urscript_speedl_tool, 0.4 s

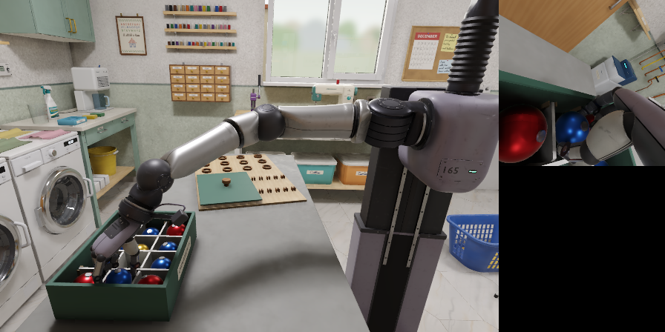R -240 376 413, -3 100 1, -69 -1 -73, 27, tips 13 12 105, 12 66 105, 5 36 58, -8 35 51. Base. Camera 1315, 1 34 94, 100 -2 0

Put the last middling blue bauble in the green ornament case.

speedl(in_tool([-0.001, 0.000, 0.004, 0.00, 0.00, 0.00]), a=5)
rq_move(155)
set_thumb([-0.002, -0.017, 0.000])
set_index([-0.003, 0.020, 0.002])
set_middle([0.000, 0.000, 0.005])
set_ring([0.000, 0.000, 0.000])
set_base([0.000, 0.000, 0.000])
